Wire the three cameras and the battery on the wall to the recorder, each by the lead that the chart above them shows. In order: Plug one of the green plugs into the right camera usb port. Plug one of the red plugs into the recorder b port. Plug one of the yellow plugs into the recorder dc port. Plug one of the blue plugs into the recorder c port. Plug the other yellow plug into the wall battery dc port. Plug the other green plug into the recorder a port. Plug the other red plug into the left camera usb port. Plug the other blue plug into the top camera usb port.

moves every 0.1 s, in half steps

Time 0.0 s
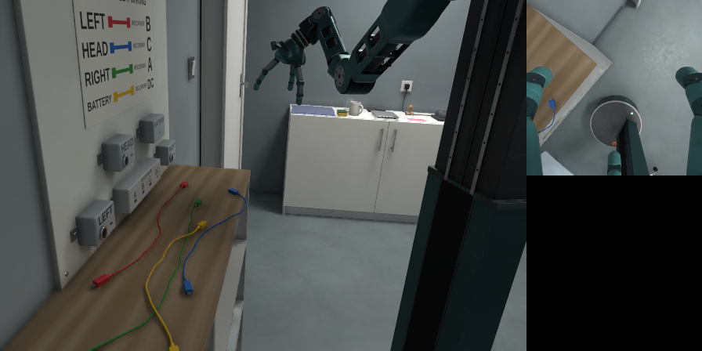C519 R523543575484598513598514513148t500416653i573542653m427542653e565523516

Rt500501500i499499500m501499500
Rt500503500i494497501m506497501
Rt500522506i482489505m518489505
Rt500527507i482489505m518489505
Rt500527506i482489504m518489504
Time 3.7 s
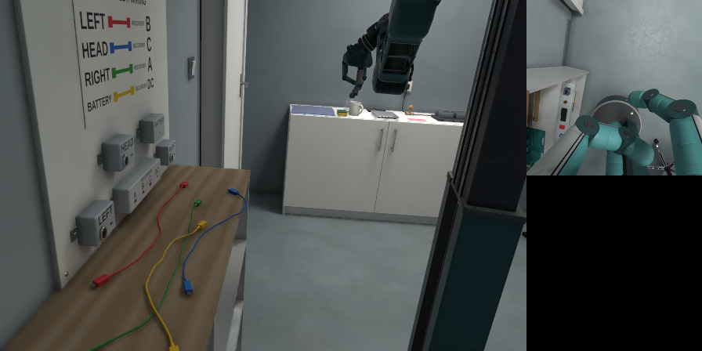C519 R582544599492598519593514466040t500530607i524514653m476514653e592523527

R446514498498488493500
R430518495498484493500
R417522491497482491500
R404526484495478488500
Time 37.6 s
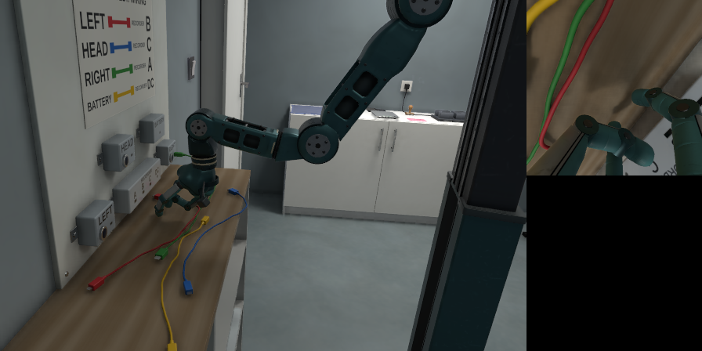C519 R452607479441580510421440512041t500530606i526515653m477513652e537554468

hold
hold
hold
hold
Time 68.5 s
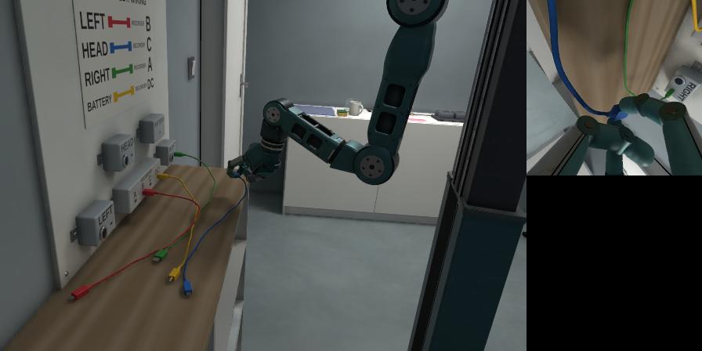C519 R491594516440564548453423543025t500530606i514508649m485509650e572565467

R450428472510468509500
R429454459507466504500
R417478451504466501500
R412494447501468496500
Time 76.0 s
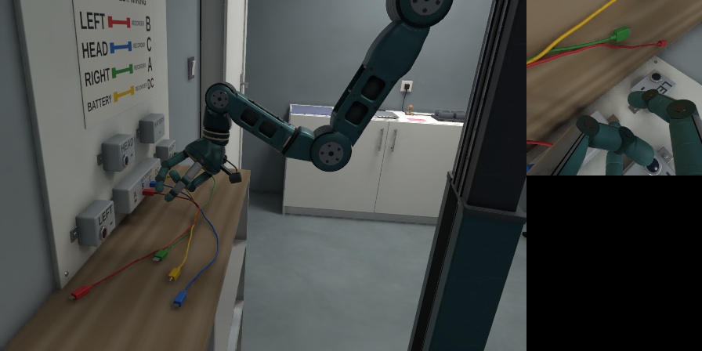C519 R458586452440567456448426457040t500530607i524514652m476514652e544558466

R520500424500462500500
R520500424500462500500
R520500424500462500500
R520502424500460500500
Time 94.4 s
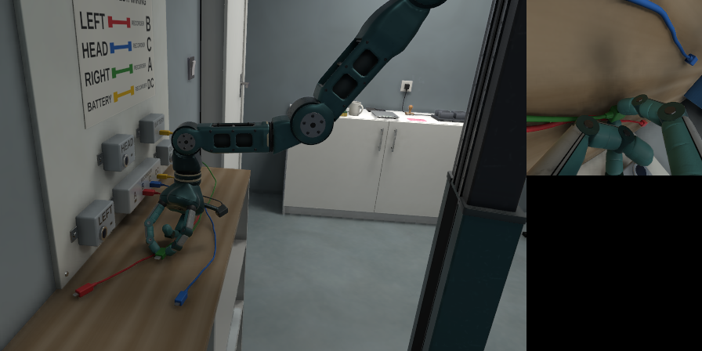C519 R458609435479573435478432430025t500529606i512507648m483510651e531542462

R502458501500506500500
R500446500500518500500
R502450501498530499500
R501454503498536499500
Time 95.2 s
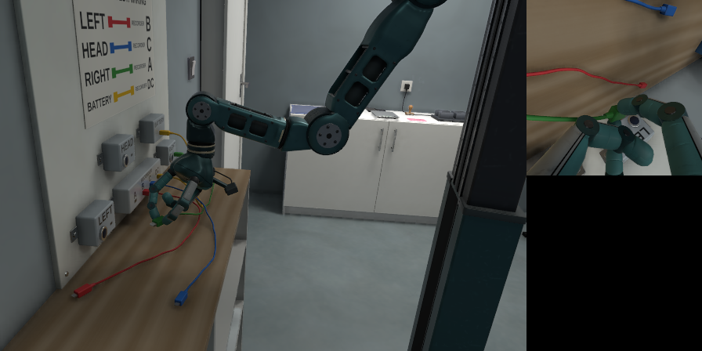C519 R458591437456573447454431444025t500529606i512507648m483510651e540547462

R494472532498538499500
R492478537498538499500
R492484539500536500500
R491492541500536500500
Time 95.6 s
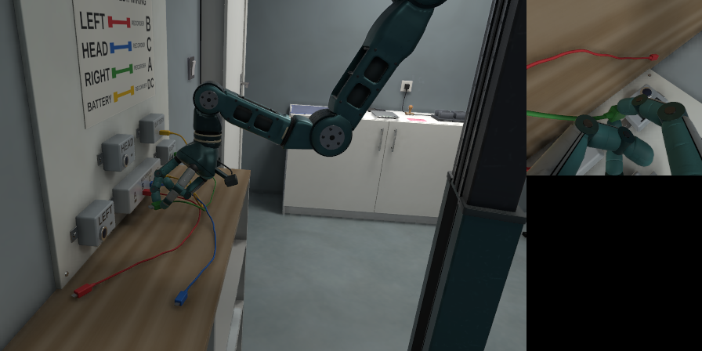C519 R456586445444572460440431459025t500529606i512507648m483510651e542548463

R491496541500538500500
R491500543499538502500
R491502543499536502500
R489506541500536500500
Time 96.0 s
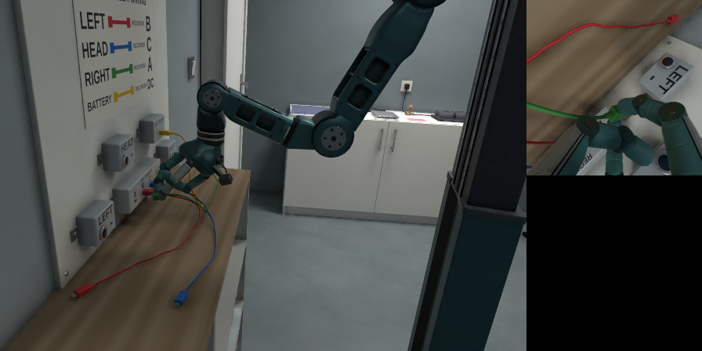C519 R454586453435572474433431474025t500529606i512507648m483510651e543549464

R486510538500536500500
R480516536500538500500
R477520533500538500500
R475526526500538500500
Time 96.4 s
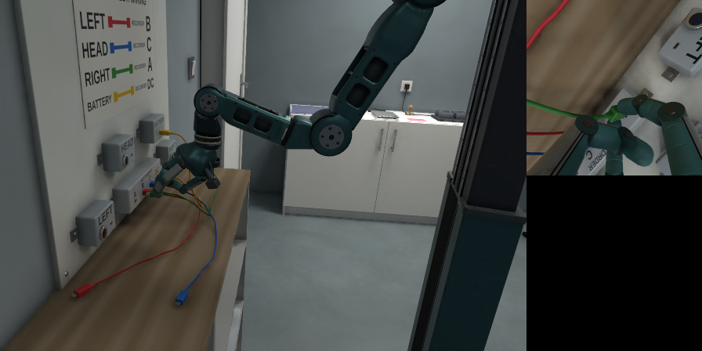C519 R450589462431572494428431495025t500529606i512507648m483510651e542548464

R478530518502534501500
R478532510502526501500
R480528502499516502500
R487518500
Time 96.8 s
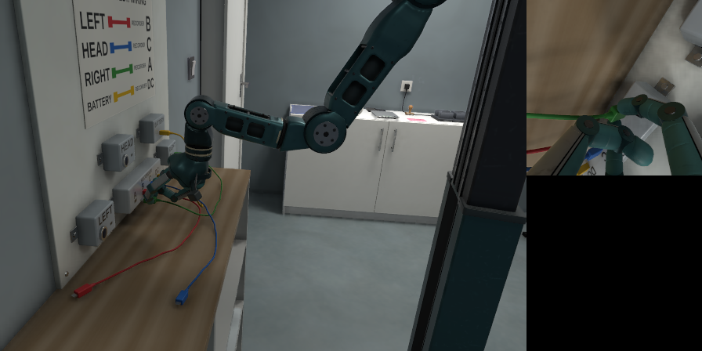C519 R445594465431572507429430508025t500529606i512507648m483510651e538546463

R496506501500502500500
hold
hold
R494498498
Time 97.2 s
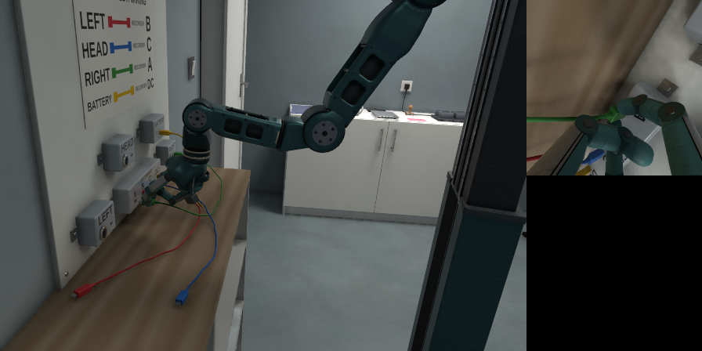C519 R444596465431571509429430509025t500529606i512507648m483510651e538546463

R488498498
R485498500
R489500501
R489500501
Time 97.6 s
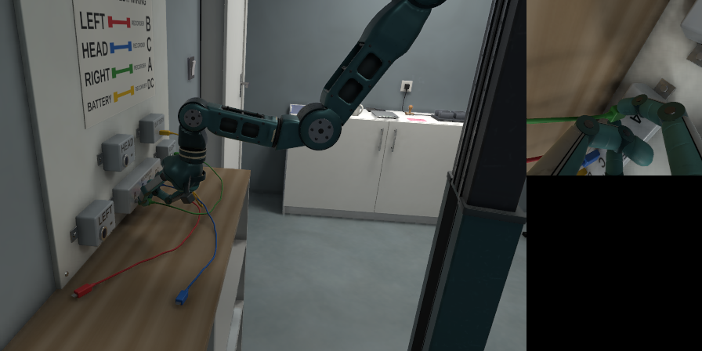C519 R442596465431572509429430509025t500529606i512507648m483510651e535545463

R489498503
R489498501
hold
hold
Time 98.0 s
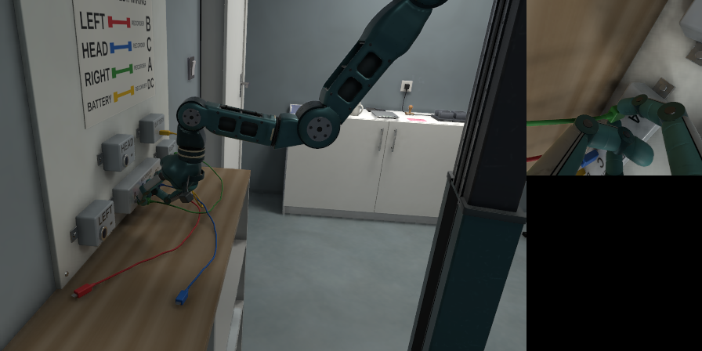C519 R442595465431572509429430509025t500529606i512507648m483510650e534544463

R491502501
R487502500
R483502501
R479502502
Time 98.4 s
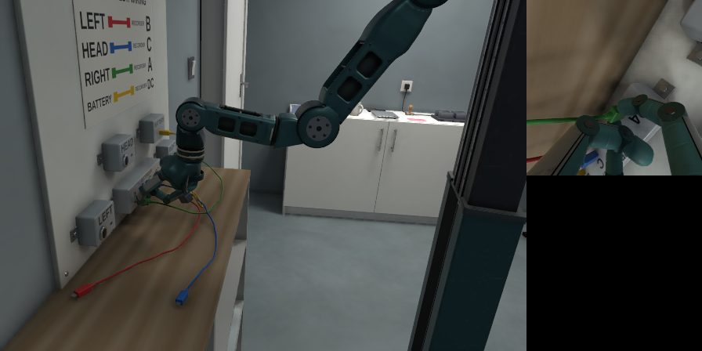C519 R441596465431572509429430509024t500529606i511507648m483510650e534544463

R477502501
R474502502
R470502501
hold
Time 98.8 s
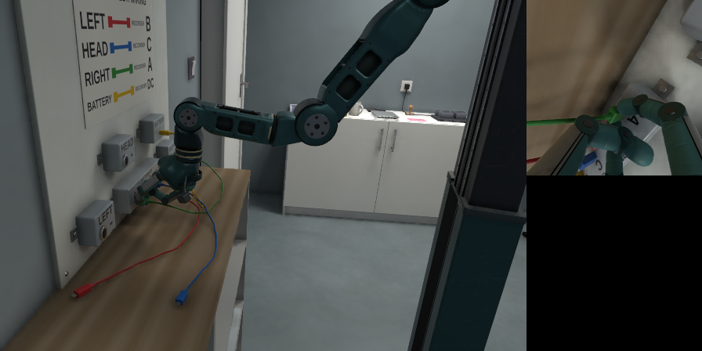C519 R440596465431572509429431509024t500529606i511507647m483510649e532543463

hold
hold
hold
R487500500
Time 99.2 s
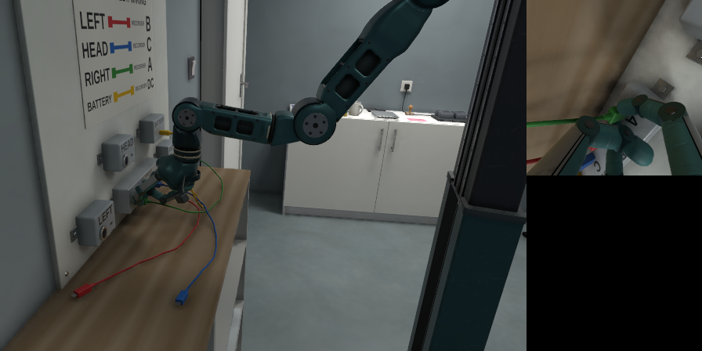C519 R439596465431572509429430509024t500529606i511506647m483510649e532542463

R492500499
R498500499
R503500499
R503500499500500500500
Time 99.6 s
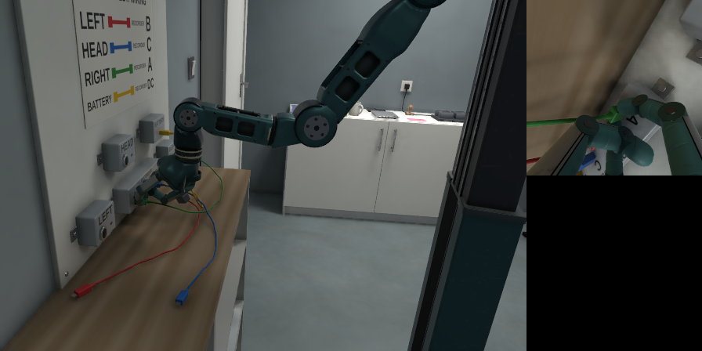C519 R440596465431571509429430509025t500529606i511507648m483510650e533544463

hold
hold
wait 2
Ri507504499m491505500
Rt500500499m493504498
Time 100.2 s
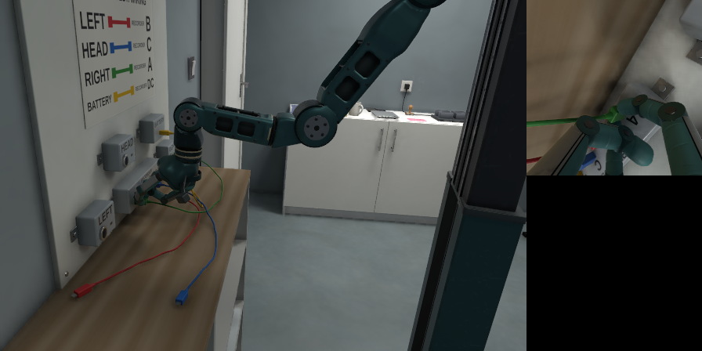C519 R440596465431572509429430509025t500529606i512507647m482510650e533544463

Ri507504498m493504498
R500500500t500501500i508504499m494504500
Rt500500501i509505503m498501502
Rt500500501i505503504m500500503
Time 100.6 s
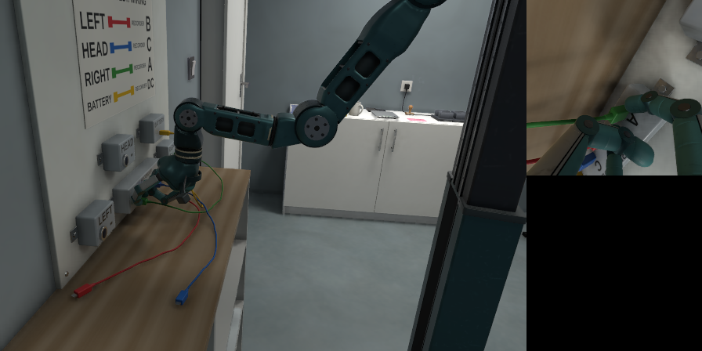C519 R440596465431572509429430509039t500530606i521512646m474515649e533544463

R499500502i501500504m502499503
Ri499500503
Ri500500503
hold
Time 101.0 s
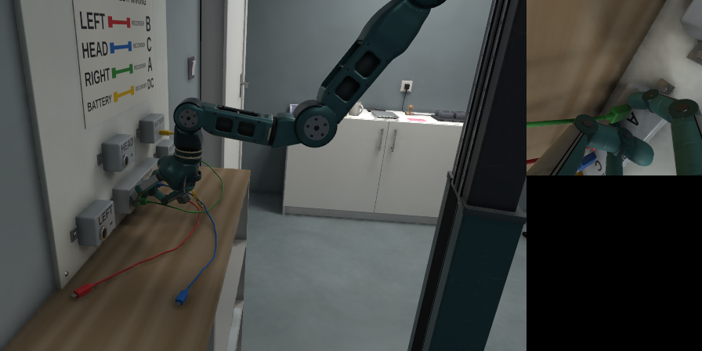C519 R440596465431572509429430509039t500529606i523513651m476514652e533544463

hold
hold
R509478497
R518458491498494499500
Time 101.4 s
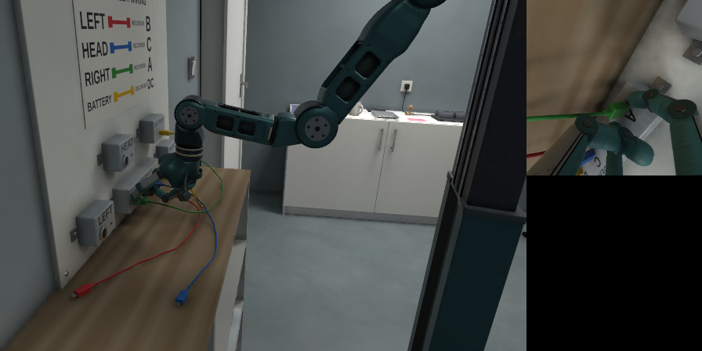C519 R441593465431572508429430509040t500529606i524514652m476514652e534544463

R520454475494482500500
R520462462490470499500
R515474452490466497500
R511484447489464496500
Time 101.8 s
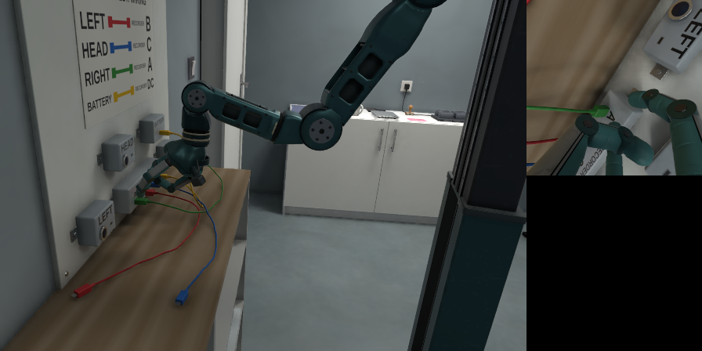C519 R445586458431572493427431501040t500529607i524514652m476514652e536545463

R509494440489464496500
R507496439489464496500
R507498439489464494500
R506498441490464493500
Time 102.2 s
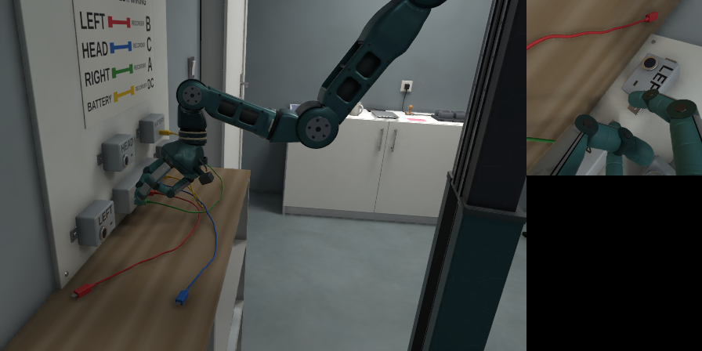C519 R447586443440573468427433485040t500529606i524514652m476514652e534544462

R506500441490464493500
R504500440492464493500
R506500441492464493500
R506500441492466491500
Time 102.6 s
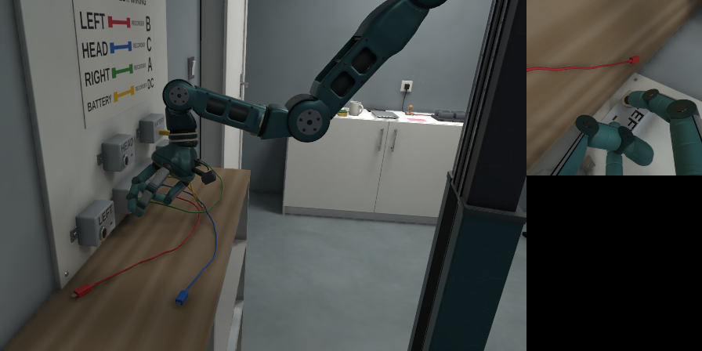C519 R448586431454573450429436471040t500529607i524514652m476514652e528540460

R507502439492466491500
R506504441492466491500
R506508449494474494500
R504512461497484495500
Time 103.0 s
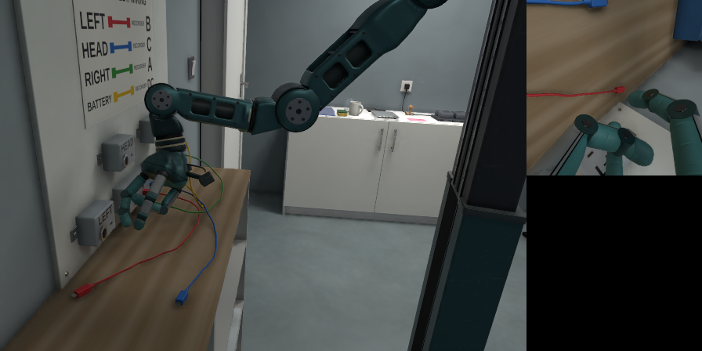C519 R450587419470573438433438459040t500529606i524514652m476514652e521534457

R502510480
R500502494500498500500
hold
hold
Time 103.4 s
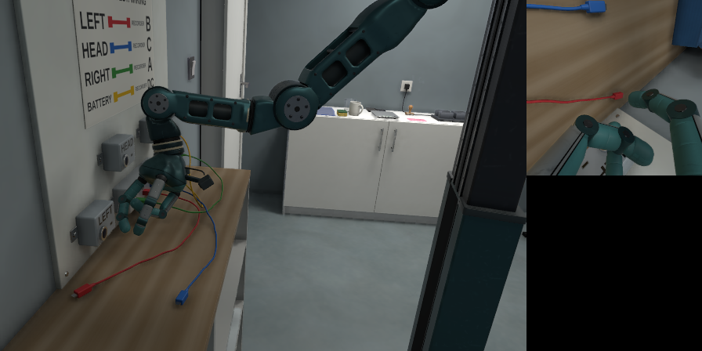C519 R450588417472573438433438458040t500529606i524514652m476514652e520533455

hold
hold
R500502500
hold
hold
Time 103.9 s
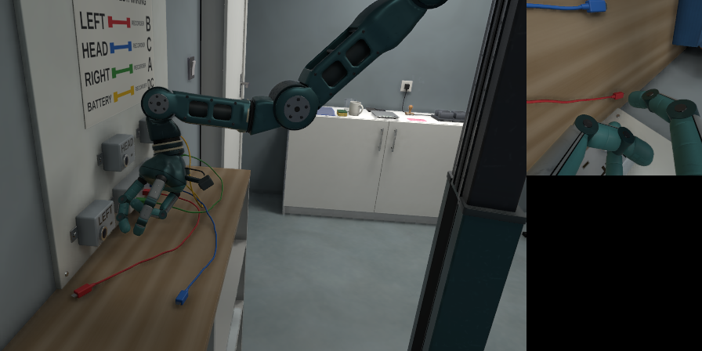C519 R450588417472573438433438458040t500529607i524514652m476514652e520533455

hold
hold
R498510499e498510499
R498528499e498526499
R500542500e498540499
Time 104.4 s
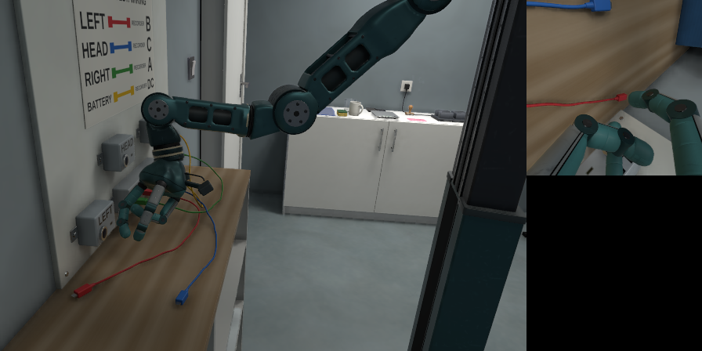C519 R450592417472573438433438458040t500529606i524514652m476514652e520535455

R499542502e500544500
R499536502e500540500
R500522500e500524500
hold
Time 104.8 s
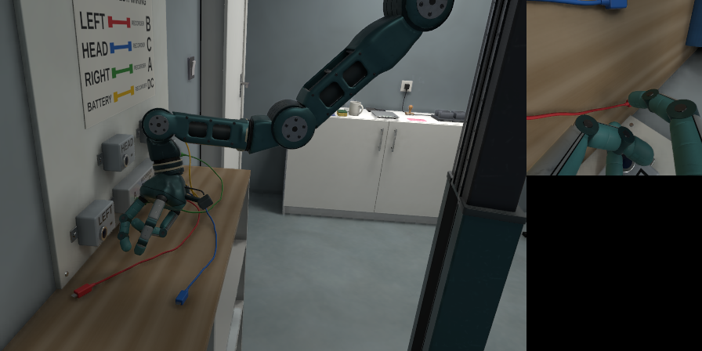C519 R450598417472573438433438458040t500529606i524514652m476514652e520543455

hold
hold
hold
R493514502
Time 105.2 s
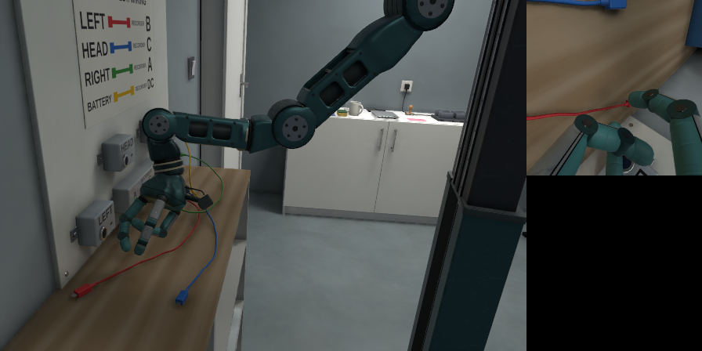C519 R450598417472573438433438458040t500529606i524514652m476514652e520543455

R485526502
R480534502
R479534502
R487532500
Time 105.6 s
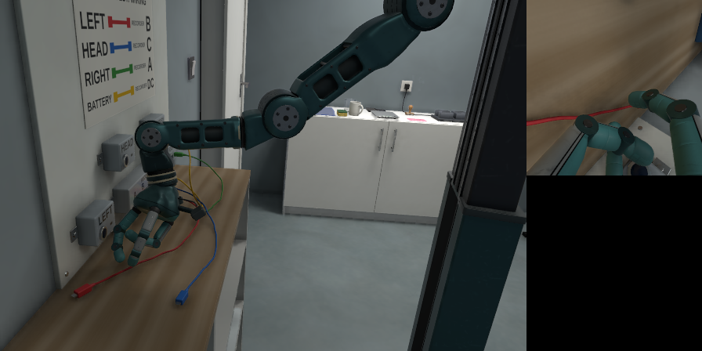C519 R446605417472573437433438458040t500529606i524514652m476514652e515538455

R497526497502502501500
R514518488503510499500
R528506477502520501500
R537502470500524500500
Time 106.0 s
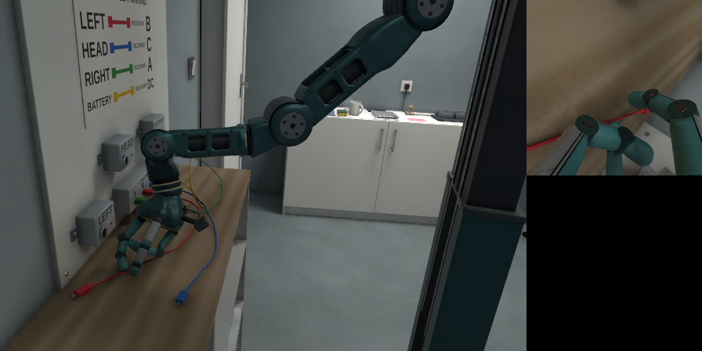C519 R449608415466574441430439464040t500529607i524514652m476514652e518541454

R537500468500526500500
R535500469500526500500
R534500471500524500500
R532500470498524499500
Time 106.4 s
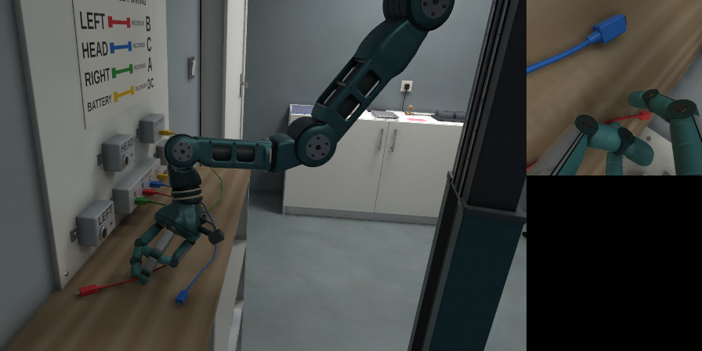C519 R456608409456574448424439477040t500529606i524514652m476514652e531551452

R530498472500524500500
R515484480503514505500
R495470488508502509500
R465466491512496514500
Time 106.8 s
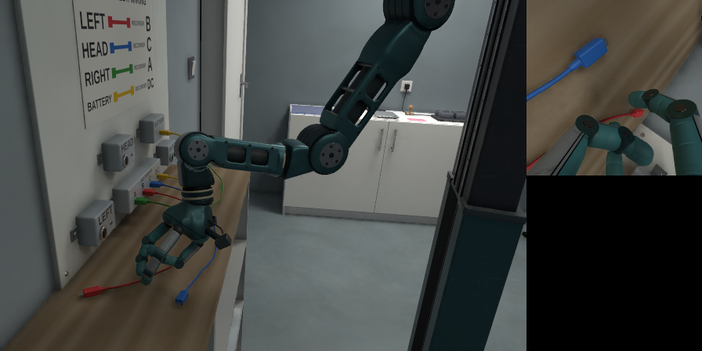C519 R458604405449573455425436481040t500529607i524514652m476514652e536554450

R441472488517494520500
R427480485518494522500
R428486483518494522500
R442492486517494520500
